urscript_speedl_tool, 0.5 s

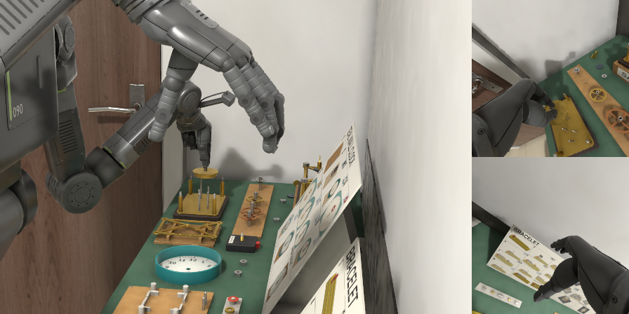R -19 186 715, 0 100 0, 99 0 -13, 96, tips 15 -12 123, 21 106 124, 4 106 125, -13 107 122, -28 104 102. L -62 501 1655, 13 99 2, -11 4 -99, 0, tips 16 -38 124, 16 -56 125, 7 -45 63, -10 -43 56, -22 -42 51. Base. Camera 621, 1 28 96, 100 -2 0

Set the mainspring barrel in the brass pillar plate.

speedl(in_tool([0.000, 0.001, 0.000, 0.00, 0.00, 0.00]), a=5) # right
rq_move(0) # right
set_thumb([0.000, 0.000, 0.000]) # right
set_index([0.000, 0.000, 0.000]) # right
set_middle([0.000, 0.000, 0.000]) # right
set_ring([0.000, 0.000, 0.000]) # right
set_little([0.000, 0.000, 0.000]) # right
speedl(in_tool([-0.023, -0.032, 0.006, 0.01, -0.02, 0.00]), a=5) # left
rq_move(255) # left
set_thumb([0.000, 0.000, 0.000]) # left
set_index([0.000, 0.000, 0.000]) # left
set_middle([0.000, 0.000, 0.000]) # left
set_ring([0.000, 0.000, 0.000]) # left
set_little([0.000, 0.000, 0.000]) # left
set_base([0.000, 0.000, 0.000])
